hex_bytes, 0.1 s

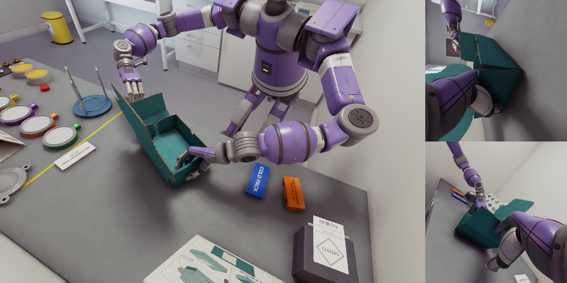R -246 480 617, 14 85 -51, 42 -52 -74, 65, tips 15 7 125, 21 88 126, 4 85 126, -12 88 122. L -42 549 345, -53 71 -47, 67 1 -74, 5, tips 15 -40 123, 21 -59 124, 4 -61 124, -12 -61 121. Base. Camera 1378, 6 74 67, 100 -8 0

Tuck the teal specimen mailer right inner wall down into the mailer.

8158A18357CD8367C55418037C28038018447F77FF84B8047FF844803800800800800800800FFF800800800800800800800800800800800800800800800
